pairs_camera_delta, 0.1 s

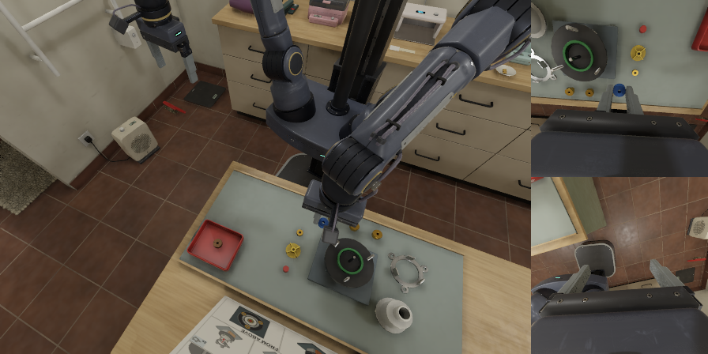R -235 -283 636, 2 53 85, -82 -47 32, 110. L 136 103 560, 2 53 85, -91 -33 23, 22. Base. Camera 662, -2 -53 -84

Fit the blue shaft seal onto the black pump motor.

R: position x=+0 y=+0 z=+0 rotation rx=+0.0 ry=-0.1 rz=+0.0 | L: position x=+33 y=+30 z=-29 rotation rx=+0.0 ry=-0.2 rz=-0.4 grip=-4 | base forward=+0 left=+0 turn_left=+0.0
